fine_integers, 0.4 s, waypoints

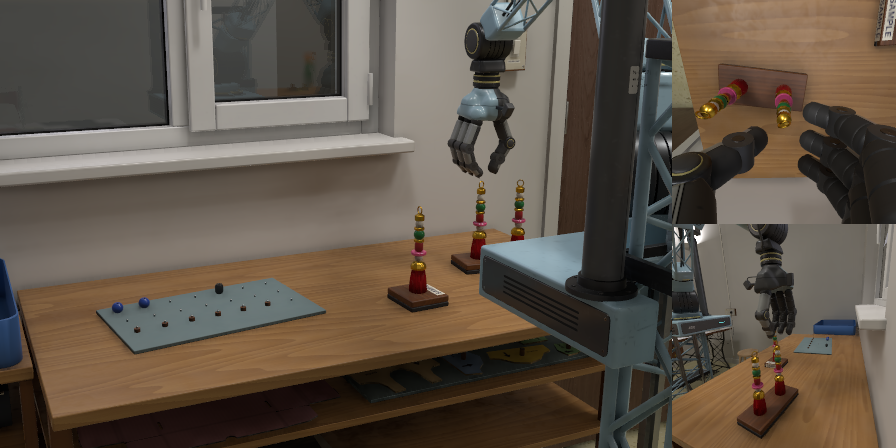R 757 -156 246, 0 0 -100, 7 100 0, 31, tips 0 -29 176, 30 27 178, 0 26 178, -30 27 178. Base. Camera -875 940 629, 88 -39 -26, -41 -91 0
75705,-15616,24647,1023,31383,62,3133,0,-2852,17558,3034,2660,17801,0,2611,17837,-3034,2683,17821,0,0,0

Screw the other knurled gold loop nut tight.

75683,-15642,22354,-9511,29937,87,3152,0,-2835,17538,3034,2669,17795,0,2621,17832,-3034,2690,17815,27,-2,9
